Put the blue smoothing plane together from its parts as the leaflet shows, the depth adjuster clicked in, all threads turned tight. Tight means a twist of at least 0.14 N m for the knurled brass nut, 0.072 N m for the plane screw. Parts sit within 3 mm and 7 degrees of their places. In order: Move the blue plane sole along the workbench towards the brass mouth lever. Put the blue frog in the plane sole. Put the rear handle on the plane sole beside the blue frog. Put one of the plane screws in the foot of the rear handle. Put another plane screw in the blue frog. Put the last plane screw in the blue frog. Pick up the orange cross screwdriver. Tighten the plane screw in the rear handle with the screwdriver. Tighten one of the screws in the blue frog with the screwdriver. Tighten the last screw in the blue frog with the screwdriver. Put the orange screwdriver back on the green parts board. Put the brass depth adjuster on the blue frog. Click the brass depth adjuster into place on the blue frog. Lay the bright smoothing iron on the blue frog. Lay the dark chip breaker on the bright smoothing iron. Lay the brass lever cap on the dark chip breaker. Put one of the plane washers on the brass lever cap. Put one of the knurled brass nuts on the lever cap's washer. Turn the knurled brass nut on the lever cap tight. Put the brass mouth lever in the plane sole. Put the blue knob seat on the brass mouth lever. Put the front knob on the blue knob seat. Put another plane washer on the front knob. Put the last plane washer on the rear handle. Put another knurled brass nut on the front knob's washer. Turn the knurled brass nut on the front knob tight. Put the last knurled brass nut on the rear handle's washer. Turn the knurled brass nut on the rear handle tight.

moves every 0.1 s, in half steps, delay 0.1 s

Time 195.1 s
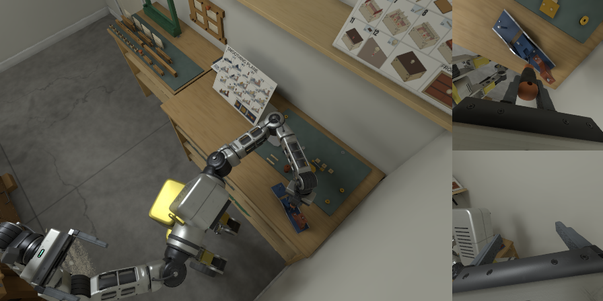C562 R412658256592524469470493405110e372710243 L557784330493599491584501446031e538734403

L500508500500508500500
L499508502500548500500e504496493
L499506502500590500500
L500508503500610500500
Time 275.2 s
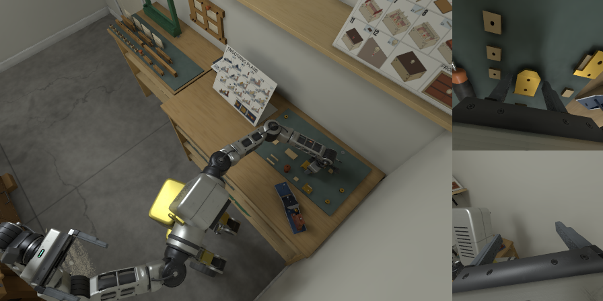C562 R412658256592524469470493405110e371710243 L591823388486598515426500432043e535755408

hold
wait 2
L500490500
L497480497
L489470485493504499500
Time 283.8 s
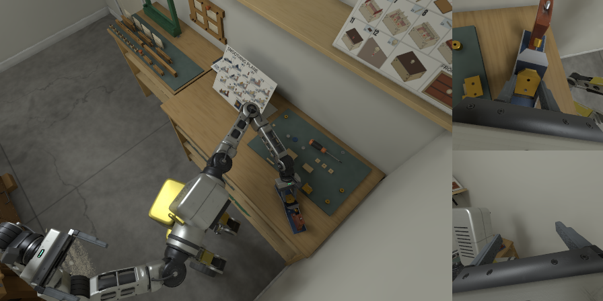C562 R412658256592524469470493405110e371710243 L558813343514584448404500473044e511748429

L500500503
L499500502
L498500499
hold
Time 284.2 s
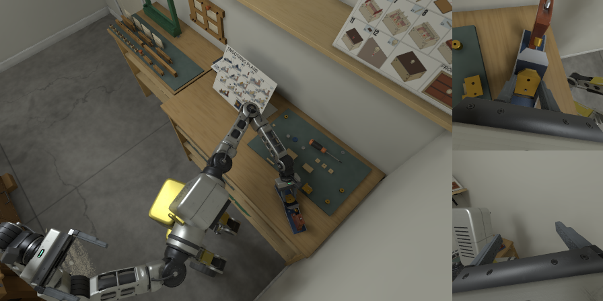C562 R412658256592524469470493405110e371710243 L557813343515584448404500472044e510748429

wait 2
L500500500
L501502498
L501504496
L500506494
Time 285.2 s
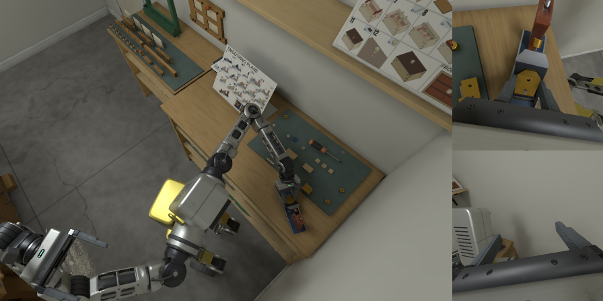C562 R412658256592524469470493405110e371710243 L558815341515584448404500472044e512749428

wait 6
L500500500500500500510
L500500500500500500509
hold
hold
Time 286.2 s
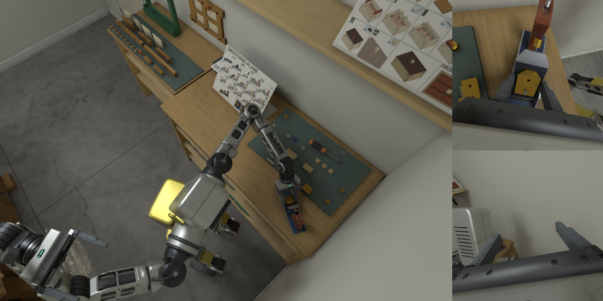C562 R412658256592524469470493405110e371710243 L558814341515584448404500472053e512749428

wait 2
L499498504
L496490510
L495476515
L495462515
L497456519502500501500
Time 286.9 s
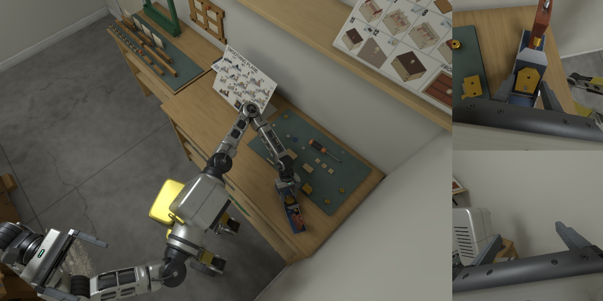C562 R412658256592524469470493405110e371710243 L557811344515584448404500472053e508747430

L502456525503498503500
L506466545505492507500
L511484573509486511500
L513498598514482515500
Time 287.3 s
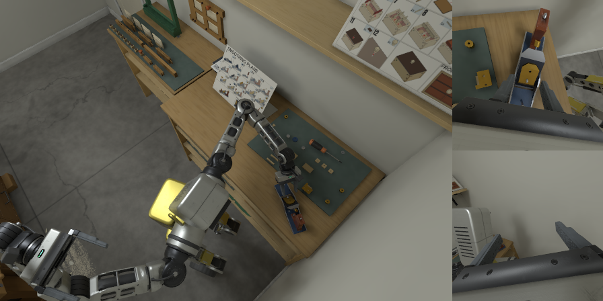C562 R412658256592524469470493405110e371710243 L558803352514586451405498468053e502743433

L515504617517478517500
L516504625518474519500
L516502628520474517500
L516502628519474514500e476494506
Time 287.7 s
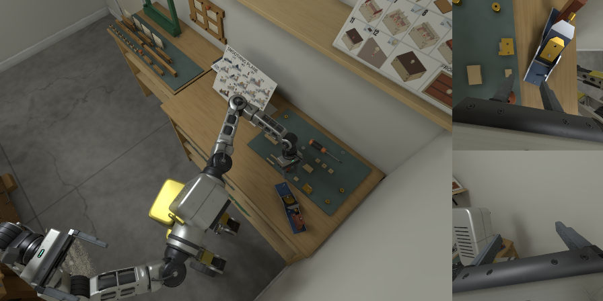C562 R412658256592524469470493405110e371710243 L561803377510593464413491452053e495739435

L516502628519474514500
L516502628519474514500
L516502628521474513500
L516502628522472511500
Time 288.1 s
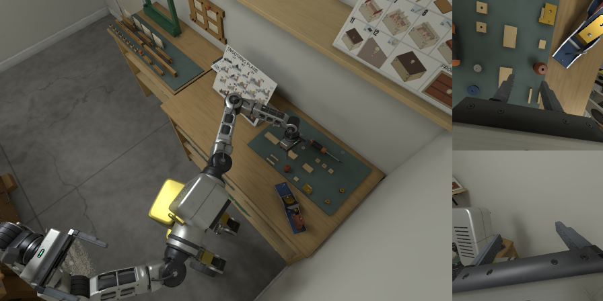C562 R412658256592524469470493405110e371710243 L564803405505598479425490434053e493738435

L516502628522472508500
L516504619520474507500
L514510600519478506500
L509522572515486505500
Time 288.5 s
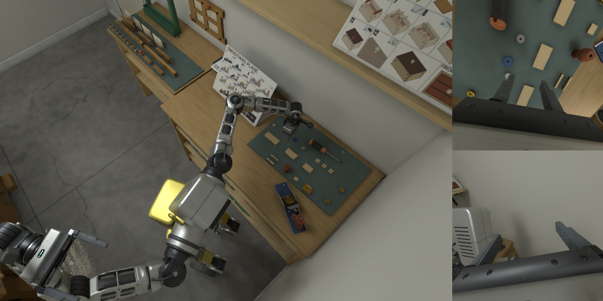C562 R412658256592524469470493405110e371710243 L567804432501600494441496420053e496738435

L507538541509492502500
L504544517
L502538504
L502524501
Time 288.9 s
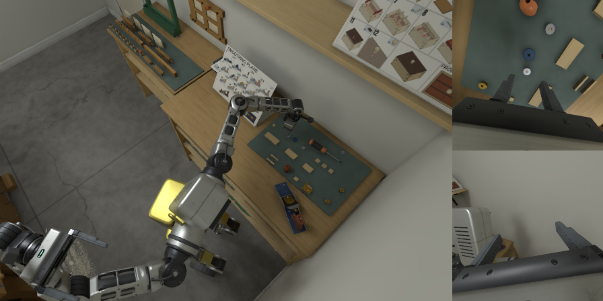C562 R412658256592524469470493405110e371710243 L568812440499600499445499416053e499740434

L500510500
hold
hold
hold
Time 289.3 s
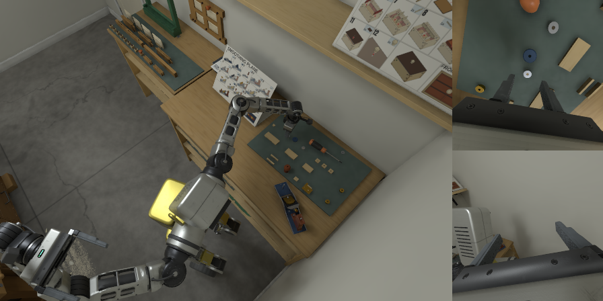C562 R412658256592524469470493405110e371710243 L568814440500600499445499416053e499740434

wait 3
L500508500501500498488
L500520500
L500536500
L500544500
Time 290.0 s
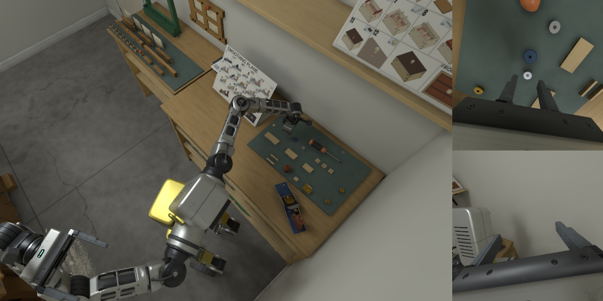C562 R412658256592524469470493405110e371710243 L568818440500600500445500416041e500741434

L500538500
L500526500
L500512500500498500500
hold
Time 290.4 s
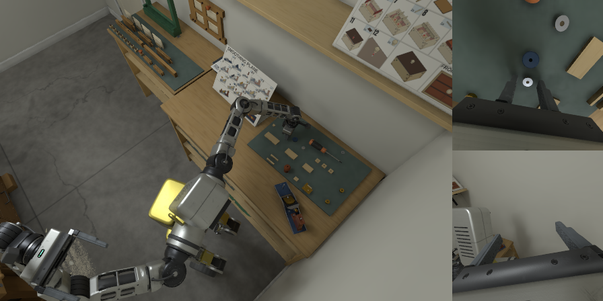C562 R412658256592524469470493405110e371710243 L568824440500600500446500416041e501742433

hold
L500500500500500500475
hold
hold
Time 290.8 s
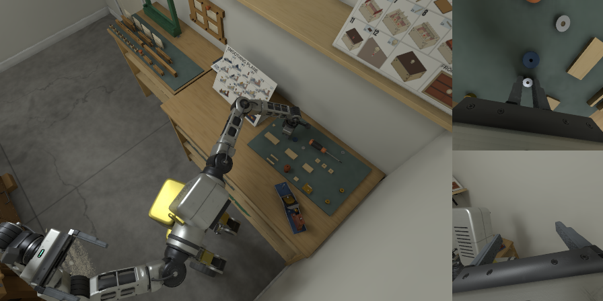C562 R412658256592524469470493405110e371710243 L568824440500600500446500416019e501742433

hold
hold
L501500498500500500496
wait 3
L500484500
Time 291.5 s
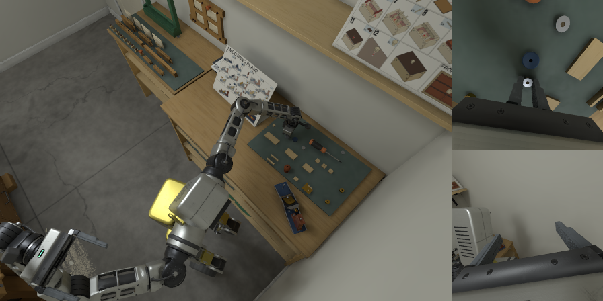C562 R412658256592524469470493405110e371710243 L568824440500600500446500416019e502742433

L500462500
L498432499500502500500
L498414490497504500500e475490507
L493422465491508498500e472492508
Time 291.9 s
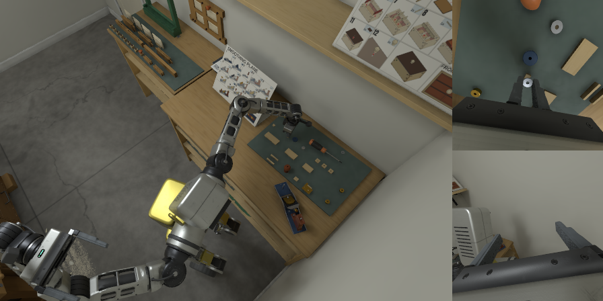C562 R412658256592524469470493405110e371710243 L568813439500600500445500416019e498740434

L490444433483516496500
L484470399475524492500
L480488374471530488500
L478498364466532484500
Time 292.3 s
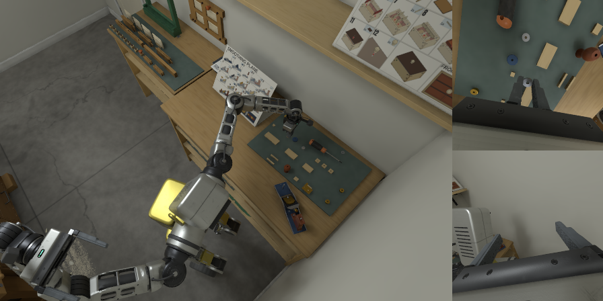C562 R412658256592524469470493405110e372710243 L566803422505599486434493425019e491737436

L477498361465532483500
L477498361466530481500e480504504
L477498361466530478500e486510504
L479496360466530475500e496510502
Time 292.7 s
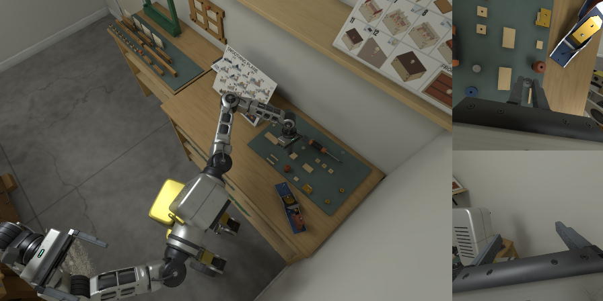C562 R412658256592524469470493405110e372710243 L561802393512591461417487446019e487737436

L477496361468528475500e504512501
L479496368471526472500
L482500381473522474500
L485522413480516480500
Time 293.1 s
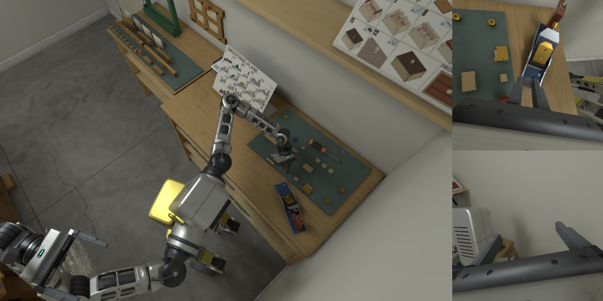C562 R412658256592524469470493405110e371710243 L556801364518577439406495466019e490740436

L491544447488510487500
L497556473
L501558487498502499500
L502546489
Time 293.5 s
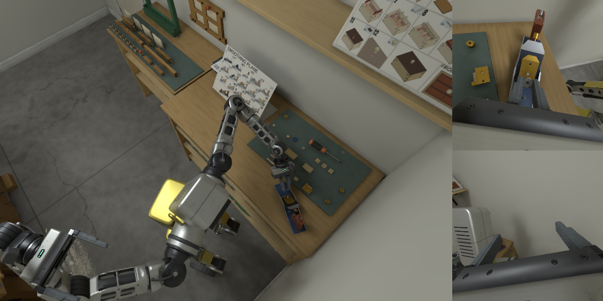C562 R412658256592524469470493405110e371710243 L554811353519571432404500473019e496742435

L503528487
L502512491
hold
L500500500
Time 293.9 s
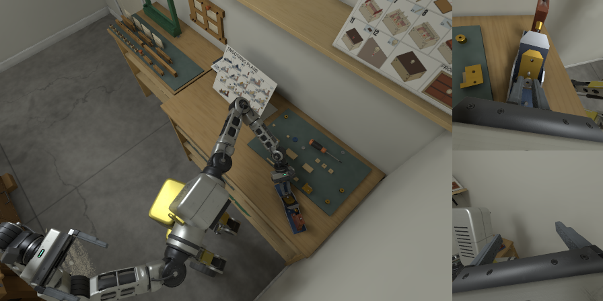C562 R412658256592524469470493405110e371710243 L555816351519571432404500473019e499744434

hold
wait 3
L501498496
L502494491
L504490490
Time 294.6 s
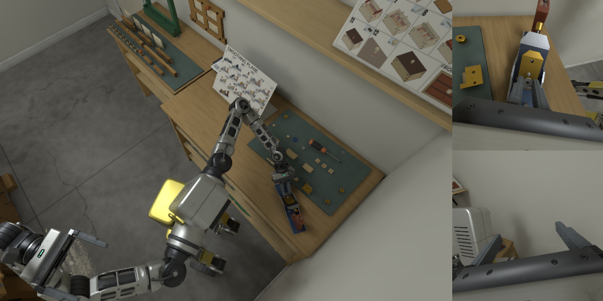C562 R412658256592524469470493405110e371710243 L555815350519571432404500473019e500744434

L505490488
L504496490
L501502493
L501506493
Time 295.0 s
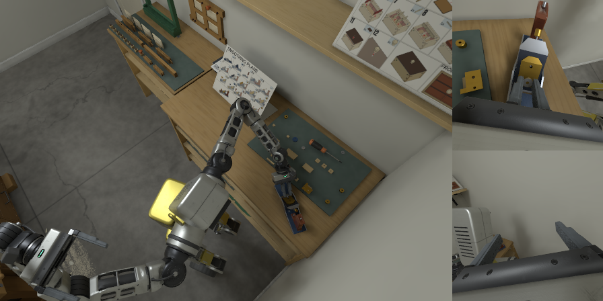C562 R412658256592524469470493405110e371710243 L556814348519571432404500473019e501744433

L501508493
L501506496
L501504498
L501502498
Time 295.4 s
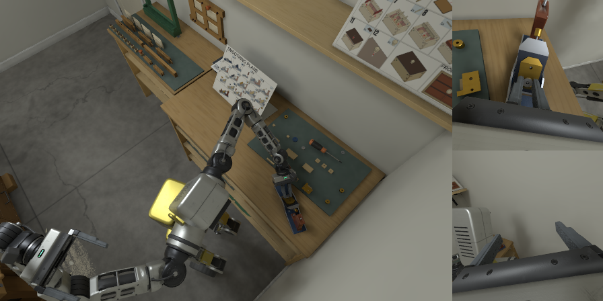C562 R412658256592524469470493405110e371710243 L556815347519571432404500473019e503745433

hold
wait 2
L500502500
L500504497
L502506494
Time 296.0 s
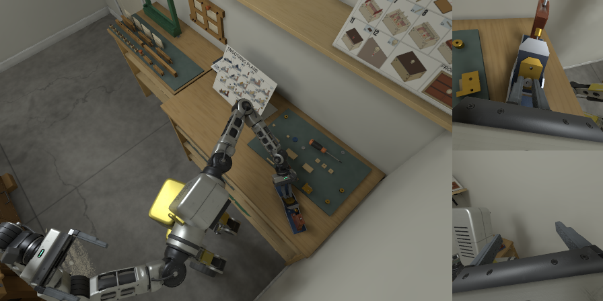C562 R412658256592524469470493405110e371710243 L556816347519571432404500473019e503745433

L502506494
L502506494
L501504496
hold
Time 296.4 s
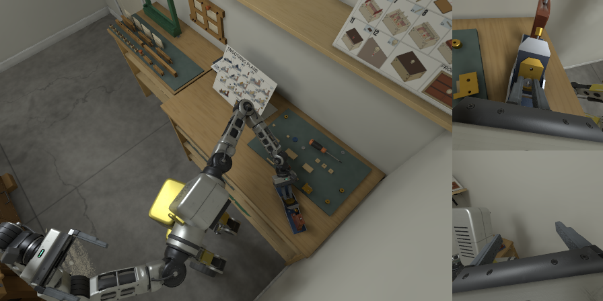C562 R412658256592524469470493405110e371710243 L557817345519571432404500473019e504746432

hold
L498502499500500500523
hold
hold
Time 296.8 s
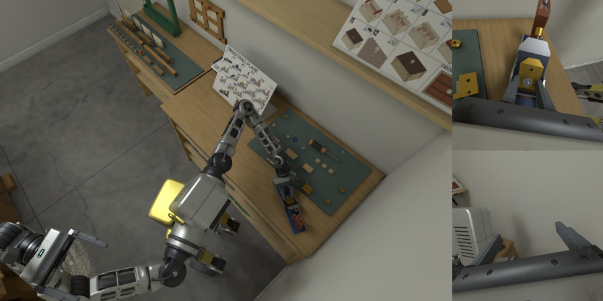C562 R412658256592524469470493405110e371710243 L556817345520570432404500473041e504746432

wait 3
L503500500
L500492506
L497482513
L494464516
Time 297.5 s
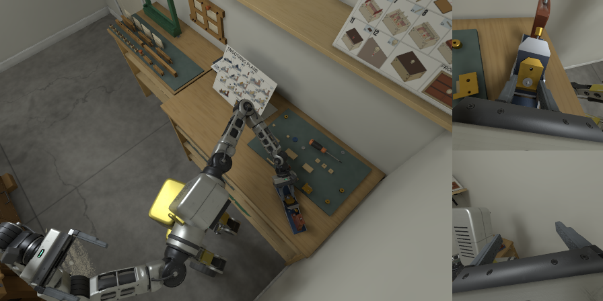C562 R412658256592524469470493405110e371710243 L557816346519571432404500473042e503745433

L498450514502500501500
L512448505503496505500
L530454496509492511500
L558476492523486520500
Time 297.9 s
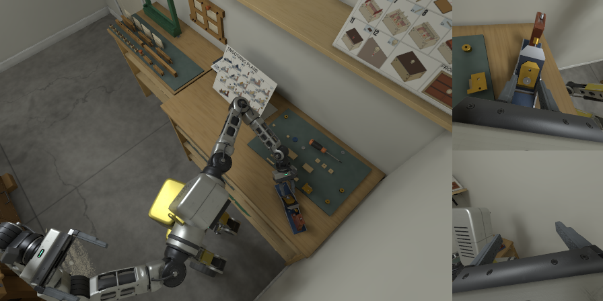C562 R412658256592524469470493405110e371710243 L558806348519572434404498471042e501743434

L587496488533476529500
L608506485539468531500
L617506485545464531500e628526407
L617504485547462528500e627506385
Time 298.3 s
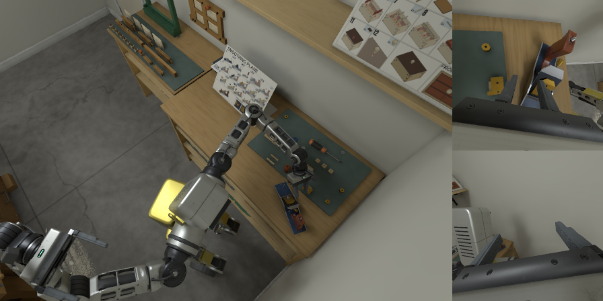C562 R412658256592524469470493405110e371710243 L577805346512589457413488452042e525751419

L612504486547462522500e613496370
L600506489544464517500
L584512488538470514500
L556528493526480507500
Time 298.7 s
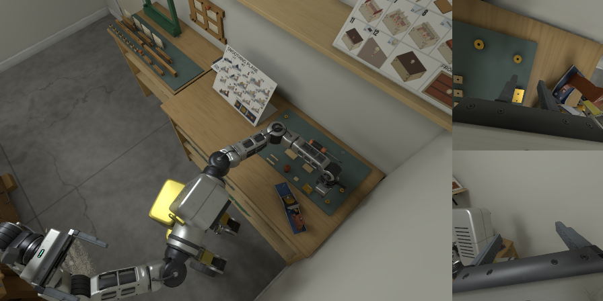C562 R412658256592524469470493405110e372710243 L600806343502599490431494427042e545750392

L530544496514490502500
L513546503506496500500
L504536501
L502518501
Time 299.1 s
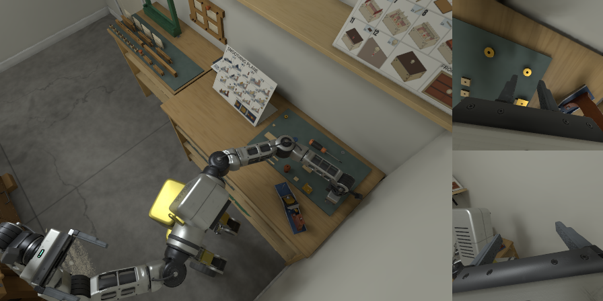C562 R412658256592524469470493405110e372710243 L606814343500600500437500422042e547753384

L500506500
hold
hold
hold
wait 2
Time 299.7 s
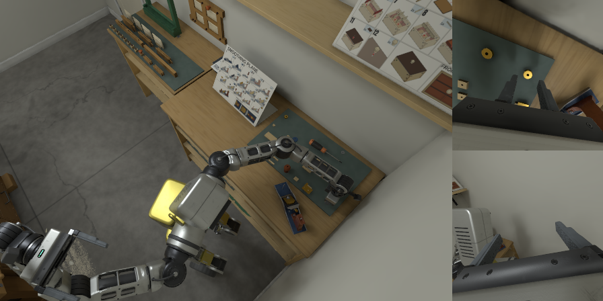C562 R412658256592524469470493405110e372710243 L606815342500600500437500422042e547753384

L500510500
L500520500
L501534498
L504542498
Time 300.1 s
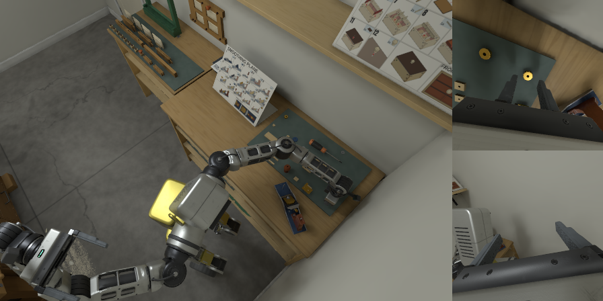C562 R412658256592524469470493405110e372710243 L606819342500600500437500422042e547755384

L501538498
L501524498
L500512500
hold
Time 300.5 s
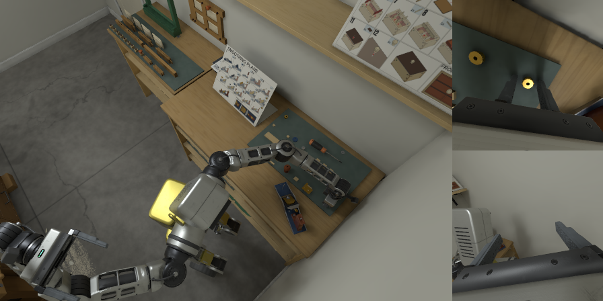C562 R412658256592524469470493405110e372710243 L606825342500600500437500422042e547757382

hold
hold
L500498500500500500471
hold
L500500500
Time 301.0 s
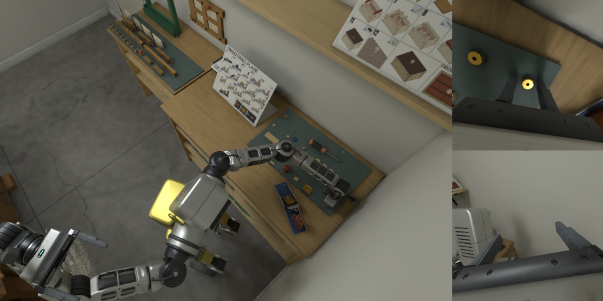C562 R412658256592524469470493405110e372710243 L606825342500600500437500422021e547757382

hold
hold
hold
L500484500
L500466500
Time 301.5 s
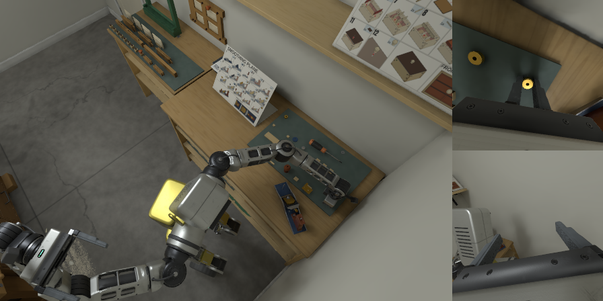C562 R412658256592524469470493405110e372710243 L606824342500600500437500422021e547757382

L496442502
L487428502496504499500
L465438507485512495500
L440462514475520492500
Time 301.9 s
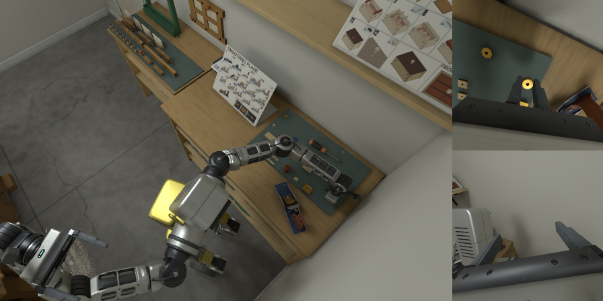C562 R412658255592524469470493405110e372710243 L603811343502600495434498425021e545752391

L419482520465528488500
L401494523461534484500
L390498523457536479500
L383496525454538473500
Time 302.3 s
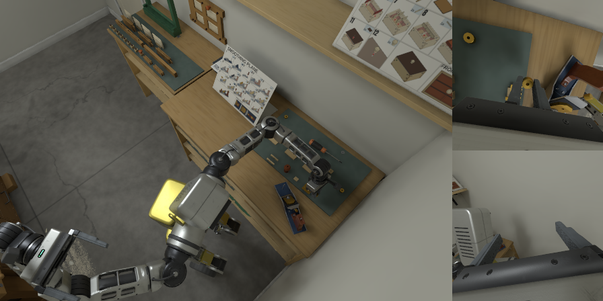C562 R412658256592524469470493405110e372710243 L583808347511594467417490445021e527752418

L383494525454536471500
L387494524457534470500
L408500521464526474500
L434506515476518479500
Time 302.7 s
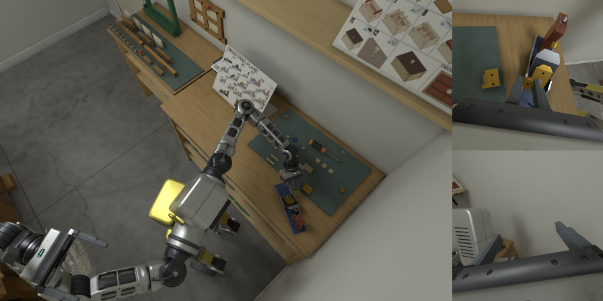C562 R412658256592524469470493405110e372710243 L559807352518576437405496469021e500743434

L465524507486510488500
L487540499494504495500
L499540492
L503528487
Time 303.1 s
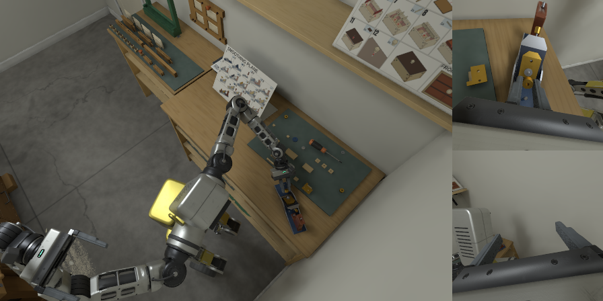C562 R412658256592524469470493405110e372710243 L555814352519570431404500473021e498743434

L502512491
hold
L500500500
hold
hold
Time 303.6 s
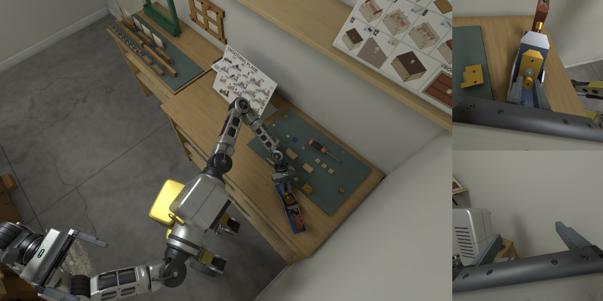C562 R412658256592524469470493405110e372710243 L555815351519571432404500473021e499743434

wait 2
L501496493
L502490489
L502492489
L504496490
